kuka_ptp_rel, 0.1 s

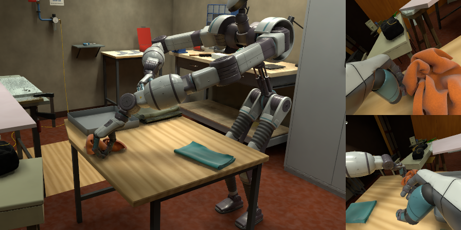R joints 89 67 -81 122 60 -21 75, 642 -106 904, -7 76 -64, 100 10 0, 40, tips 21 28 153, 30 88 154, 6 88 154. L joints 107 17 -104 52 59 -42 56, 1003 86 737, 1 -1 -100, -100 -1 -1, 0, tips 23 -55 147, 29 -69 150, 6 -76 152. Torso joints 420. Base. Camera 1519 1389 1372, -53 -79 -31, -83 55 3

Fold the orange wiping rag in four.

R: GRIP(40.0)
L: PTP_REL {A1 -0.02, A2 -0.02, A3 0.03, A4 -0.10, A5 0.07, A6 0.02, A7 -0.11}
L: SET_index({index_x 0.0, index_y 1.0, index_z 0.0})
L: SET_middle({middle_x 0.0, middle_y 1.4, middle_z -0.1})
